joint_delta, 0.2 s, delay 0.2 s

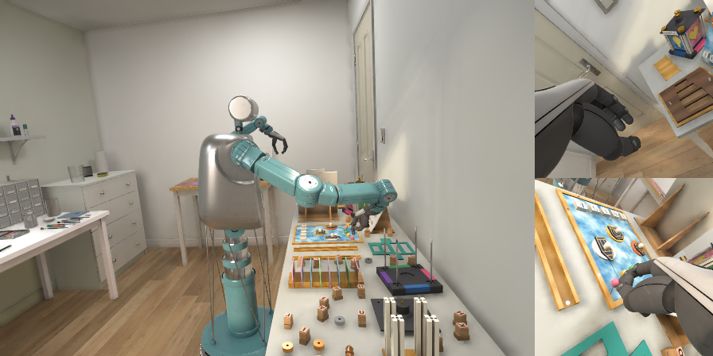R joints 56 45 -37 53 -89 98 77, 490 -392 40, -1 0 -100, -18 98 0, 0, tips 33 78 95, 29 98 125, 5 40 64. L joints 96 102 -57 129 98 -79 20, 360 399 334, 0 0 -100, -99 17 0, 20, tips 15 -29 124, 21 -64 125, 4 -64 125. Torso joints 295. Base. Camera -100 -1496 507, 19 97 -17, 98 -20 -8

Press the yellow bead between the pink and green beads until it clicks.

R477494496558496470546500t500500500i499511497m500500501 L499500499501499501500501t500500500i500500500m500499500 B500500500
